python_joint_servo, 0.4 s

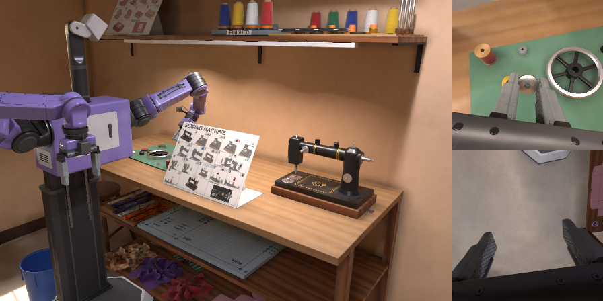R joints 151 58 49 129 -28 -101 90, 368 -211 1036, 0 0 -100, 0 100 0, 94. L joints 134 51 -93 93 59 -105 -28, -35 570 924, -13 -68 -72, -91 37 -18, 27. Torso joints 708. Base. Camera 1389 -773 1445, -60 74 -29, 78 63 1
right.servo_j([2.636, 1.020, 0.854, 2.258, -0.487, -1.771, 1.563])
right.gripper.move(0.094)
left.servo_j([2.333, 0.882, -1.622, 1.623, 1.029, -1.838, -0.492])
left.gripper.move(0.027)
torso.move(0.708)
base.move(0.000, 0.000, 0.000)

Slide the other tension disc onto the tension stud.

right.servo_j([2.636, 1.021, 0.854, 2.257, -0.487, -1.771, 1.562])
left.servo_j([2.289, 0.749, -1.450, 1.677, 0.740, -1.764, -0.843])
left.gripper.move(0.000)
